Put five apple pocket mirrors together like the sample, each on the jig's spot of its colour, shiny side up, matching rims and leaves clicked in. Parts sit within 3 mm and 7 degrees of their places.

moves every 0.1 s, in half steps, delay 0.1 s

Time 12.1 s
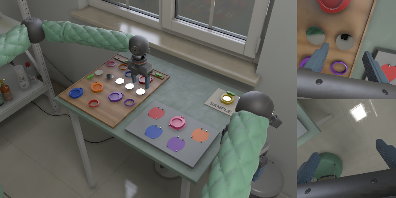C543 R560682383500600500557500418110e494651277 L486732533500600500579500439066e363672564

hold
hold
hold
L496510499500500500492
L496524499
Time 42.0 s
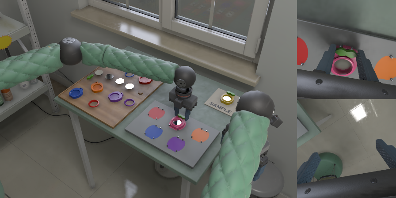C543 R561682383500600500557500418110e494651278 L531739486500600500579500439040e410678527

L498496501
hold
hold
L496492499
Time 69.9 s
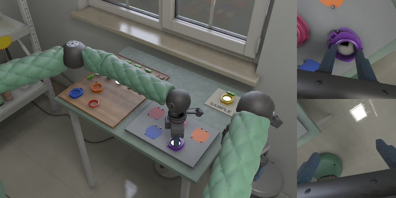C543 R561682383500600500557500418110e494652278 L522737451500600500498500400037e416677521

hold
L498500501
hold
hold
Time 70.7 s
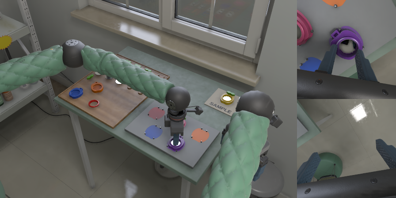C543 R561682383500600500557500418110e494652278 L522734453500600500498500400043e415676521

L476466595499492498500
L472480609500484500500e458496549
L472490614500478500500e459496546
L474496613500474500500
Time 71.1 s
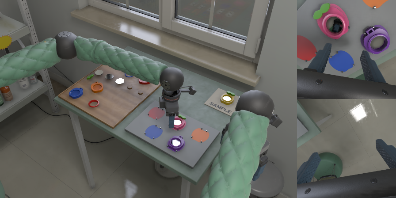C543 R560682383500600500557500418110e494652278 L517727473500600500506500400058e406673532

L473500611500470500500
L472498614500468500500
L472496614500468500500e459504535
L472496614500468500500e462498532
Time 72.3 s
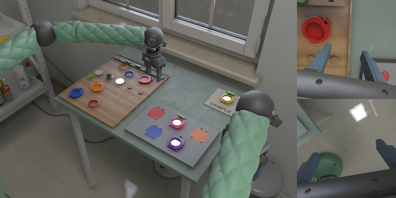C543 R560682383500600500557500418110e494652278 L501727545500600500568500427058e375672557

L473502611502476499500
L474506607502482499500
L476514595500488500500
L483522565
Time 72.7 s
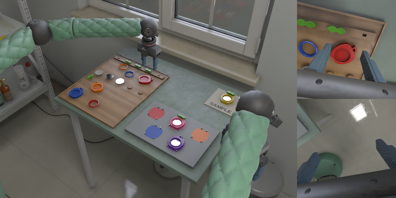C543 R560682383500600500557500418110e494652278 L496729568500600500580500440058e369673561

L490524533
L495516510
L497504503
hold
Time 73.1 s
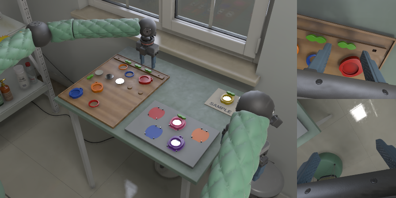C543 R561682383500600500557500418110e494652278 L494733575500600500580500440058e368676561

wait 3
L497496499
hold
L497496499
hold
hold
L497506499e518504490
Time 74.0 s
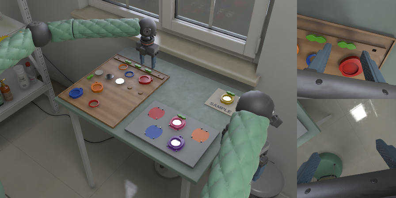C543 R560682383500600500557500418110e494652278 L494733575500600500580500440058e367676561

L497516497
L497524497
L497530499
L498526501
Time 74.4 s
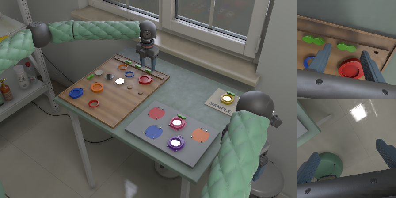C543 R560682383500600500557500418110e494652278 L494738574499600500580500440058e368677561

L498518501
hold
hold
hold
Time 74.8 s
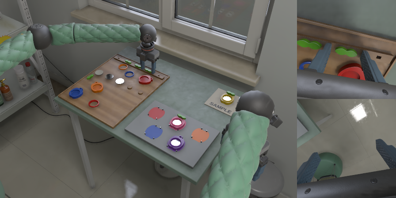C543 R560682383500600500557500418110e494652278 L494741574500600500580500440058e368679561

hold
L496498501499502498475
hold
L496498501500500500500
hold
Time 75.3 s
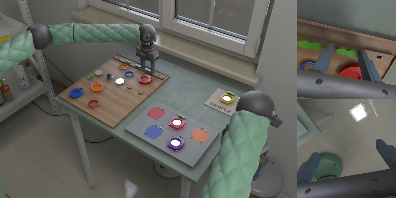C543 R560682383500600500557500418110e494652278 L494741574500600500580500440041e367679561

hold
hold
L500470494500500500490
L502442482
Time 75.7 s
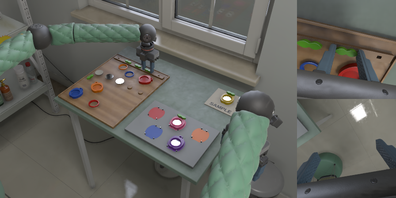C543 R560682383500600500557500418110e494652278 L494741574500600500580500440040e367679561

L511428452e527474486
L518440424e534474482
L526460404
L527482395
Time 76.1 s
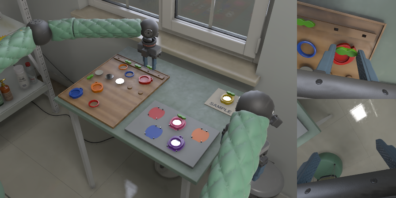C543 R560682383500600500557500418110e494652277 L498728562500600500580500440040e369673560

L530494390
L528498393e555504468
L526498393
L528496391
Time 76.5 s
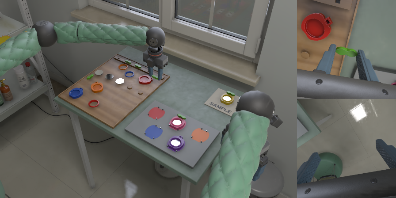C543 R561682383500600500557500418110e494652278 L504728540500600500580500440040e377673556

L527498389
L528496393e560504458
L528496393
L528496393
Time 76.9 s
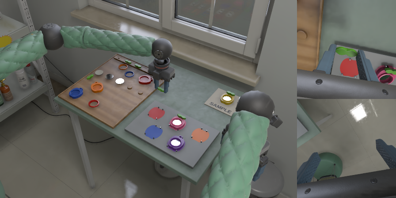C543 R561682383500600500557500418110e494652278 L511727516500600500580500440040e386673550

L526498393
L528498393e563506444
L528496391e564500442
L526496393
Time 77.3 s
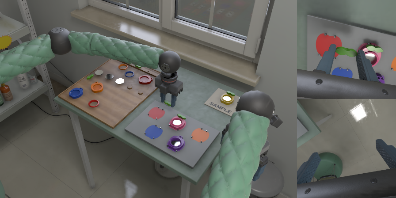C543 R561682383500600500557500418110e494652278 L517728494500600500580500440040e397673541

L527498389
L528496393
L527502395e562508428
L523506409
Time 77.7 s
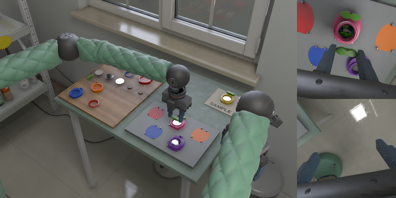C543 R561682383500600500557500418110e494652278 L524728470499600500580500440040e409673529

L516510435
L508514461
L501508485
hold
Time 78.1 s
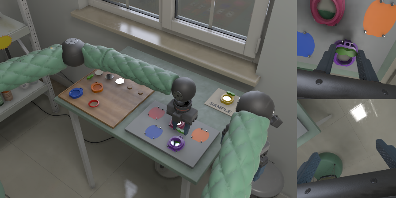C543 R561682383500600500557500418110e494652278 L527731458500600500580500440040e416674521

hold
hold
hold
L498504501
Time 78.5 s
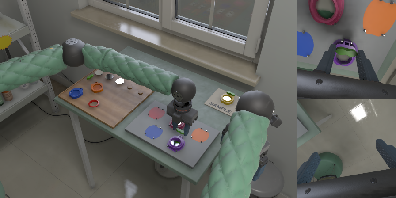C543 R560682383500600500557500418110e494652278 L527731458500600500580500440040e416675520

L498510501
L498518501
L498520501
L497518499
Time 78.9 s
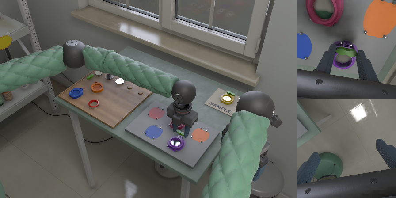C543 R560682383500600500557500418110e494652278 L527734458500600500580500440040e416676520

L497514499
L496512501
L496510501
hold
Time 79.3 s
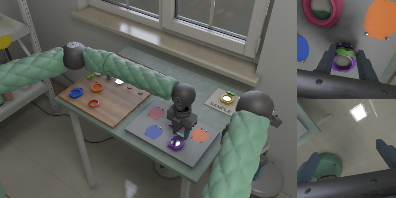C543 R560682383500600500557500418110e494652278 L527737458500600500580500440040e416678520

hold
L496502501
L497496503
hold
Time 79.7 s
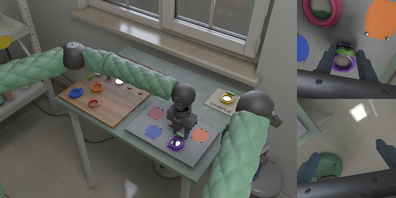C543 R561682383500600500557500418110e494652278 L527737458500600500580500440040e416678520

L497496503502502499500
L498496501
L498500501
L498506501e508504487
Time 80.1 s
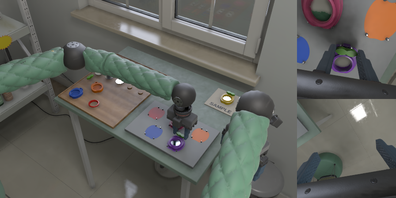C543 R560682383500600500557500418110e494652278 L528737458500600500579500439040e416678520

L496508501e510508486
L498504501e508508487
Le508510487
hold
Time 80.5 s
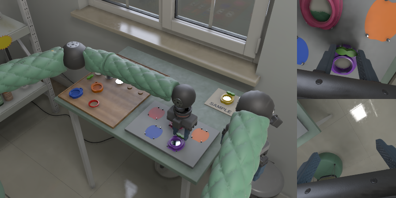C543 R560682383500600500557500418110e494652278 L528738458500600500579500439040e416678520

hold
L496508501
L496516501
L496522501
L498526501
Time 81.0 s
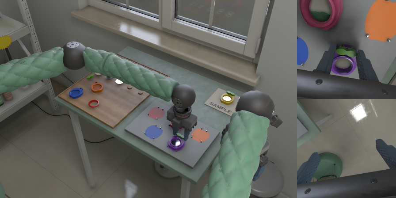C543 R560682383500600500557500418110e494652278 L527738458500600500579500439040e416678520

hold
L497524499
L496512499
L496500499
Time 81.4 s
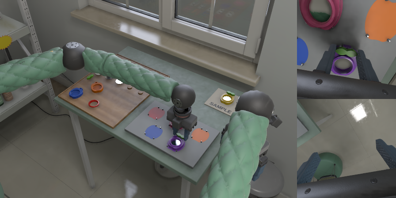C543 R560682383500600500557500418110e494652278 L528738458500600501579500439040e416678519

L496498499
hold
hold
hold
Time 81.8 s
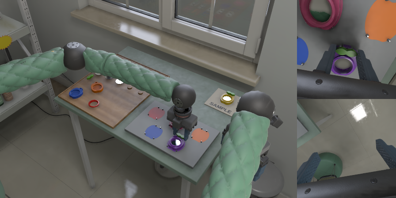C543 R561683383500600500557500418110e494652278 L528738458500600501579500439040e416678520

L496498499498500501535
hold
hold
hold
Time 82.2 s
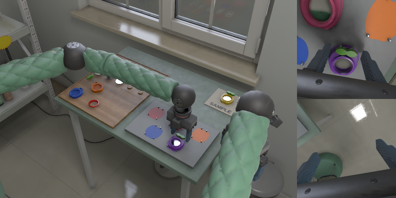C543 R561682383500600500557500418110e494652278 L527739458500600500579500439070e416679520

L496492501
L494470508
L490448520
L479444550500504500500e486478520
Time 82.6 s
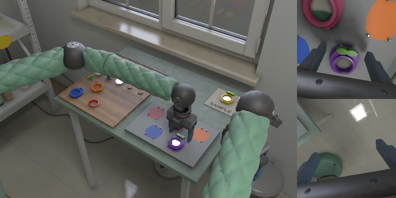C543 R561682383500600500557500418110e494652278 L527737459500600500579500439075e416678521

Re506502511 L468456579500510500500e467482539
L461472600499516498500e455492554
L459492601500524500500e458506549
L460492605500528500500e457502547
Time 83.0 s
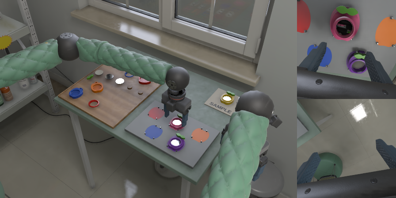C543 R560683383500600500557500418110e494652278 L521728473500600500575500434075e408673531

L460498603500530500500
L458496606500532500500
L459496601500532500500
L458496604500532500500e456504539
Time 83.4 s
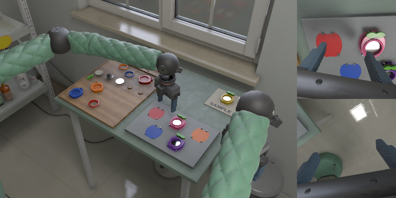C543 R560682383500600500557500418110e494652278 L514727495500600500559500419075e395673543

Re509508514 L460498603500532500500e457502534
L460498605500532500500e460504531
Re506498513 L461496600500530500500
L459498601502530499500
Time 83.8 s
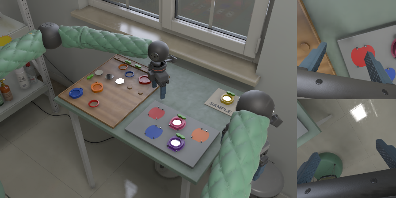C543 R560682383500600500557500418110e494653278 L506727517500600499538499408075e383672552

L460494603502532499500
L460500603501530502500
L461502600500526500500
L461508596500520500500e472508516
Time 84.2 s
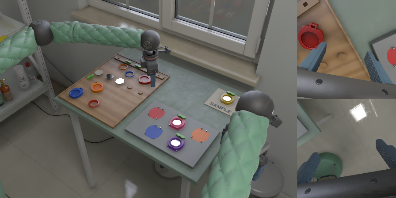C543 R560682383500600500557500418110e494652278 L498727539500600500516500401075e372673559

L467516581500512500500
L477520557
L488522527500502500500
L493516511
